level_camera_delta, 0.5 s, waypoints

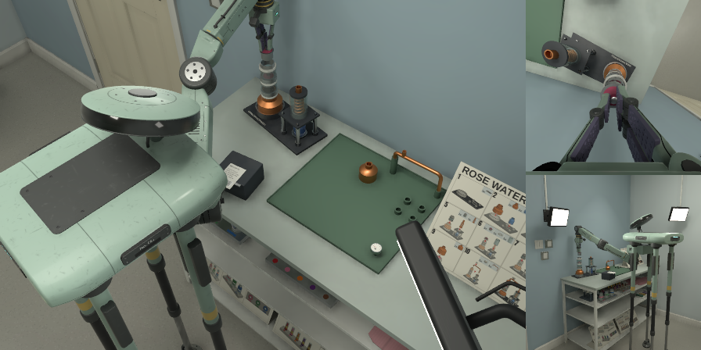R -63 1139 1579, 0 100 -1, -91 1 42, 9. Base. Camera 1442, -5 75 66, 100 7 0

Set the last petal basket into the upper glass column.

R497517504501500500491 B500500500
